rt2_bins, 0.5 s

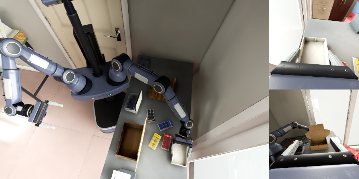R 386 -219 393, 39 91 -16, 90 -41 -12, 110. L 718 440 39, 72 -38 -58, -47 -88 0, 98. Base. Camera 758 150 1131, -49 9 -87, 25 97 -4

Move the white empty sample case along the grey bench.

0 128 128 128 128 128 128 0 97 112 177 128 128 127 46 128 128 128
